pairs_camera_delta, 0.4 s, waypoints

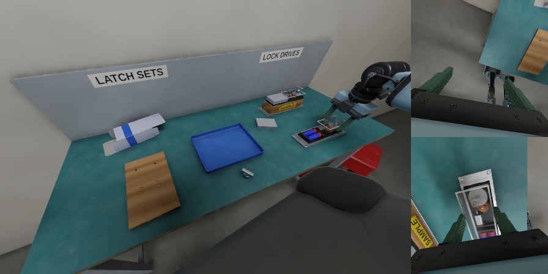R 537 -60 578, -2 63 78, 36 73 -58, 58. L -424 107 110, 0 70 72, 89 -33 32, 110. Base. Head -28 46. Camera 428, 0 -70 -72

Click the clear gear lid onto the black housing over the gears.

R: position x=+2 y=+1 z=+1 rotation rx=+0.0 ry=+0.2 rz=+0.0 grip=-9 | L: position x=+0 y=+0 z=+0 | base forward=+0 left=+0 turn_left=+0.0
